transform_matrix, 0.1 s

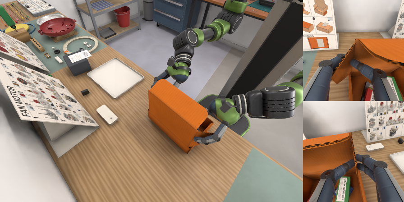R 656 -104 965, 85 2 -53, 2 -100 -1, 0, tips 0 -3 143, 12 10 147, -12 12 144. L 657 102 963, 85 -3 -53, -4 -100 0, 0, tips 0 1 140, 12 -11 146, -12 -18 146. Base. Camera 882 162 1391, -35 -48 -80, -81 59 1
right matrix: 0.528 0.024 0.849 0.656 0.008 -1.000 0.023 -0.104 0.849 -0.005 -0.528 0.965; gripper: 0.000; thumb: 0.000 -0.003 0.143; index: 0.012 0.010 0.147; middle: -0.012 0.012 0.144
left matrix: 0.528 -0.036 0.848 0.657 -0.019 -0.999 -0.031 0.102 0.849 0.000 -0.529 0.963; gripper: 0.000; thumb: 0.000 0.001 0.140; index: 0.012 -0.011 0.146; middle: -0.012 -0.018 0.146
base: 0.000 0.000 0.000

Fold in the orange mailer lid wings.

right matrix: 0.528 0.032 0.848 0.656 0.014 -0.999 0.029 -0.103 0.849 -0.003 -0.528 0.965; thumb: 0.000 0.012 0.135; index: 0.012 -0.014 0.135; middle: -0.012 0.004 0.141
left matrix: 0.527 -0.038 0.849 0.658 -0.019 -0.999 -0.033 0.100 0.849 0.002 -0.528 0.964; gripper: 0.001; thumb: 0.000 0.003 0.140; index: 0.012 -0.013 0.146; middle: -0.012 -0.020 0.146
